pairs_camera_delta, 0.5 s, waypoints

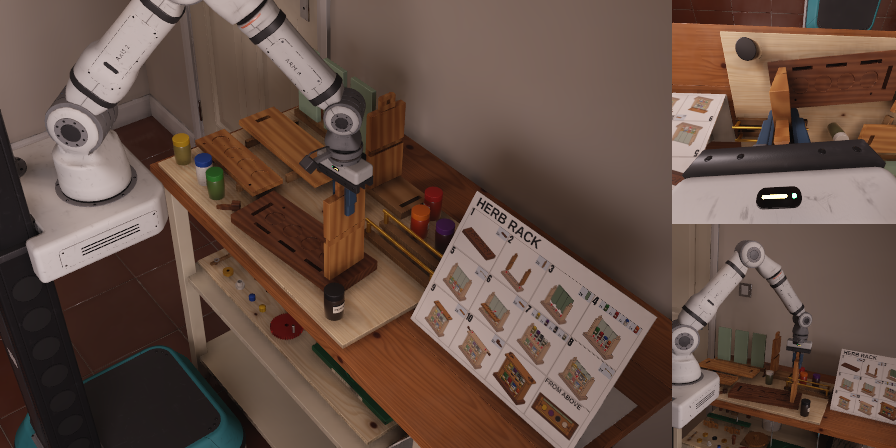R 17 -36 1757, 1 76 65, -69 -47 55, 18. Base. Camera 1310, 0 -76 -65

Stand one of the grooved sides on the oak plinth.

position x=+0 y=+2 z=+1 rotation rx=+0.1 ry=+0.0 rz=+0.0 grip=+18 | base forward=+0 left=+0 turn_left=+0.0
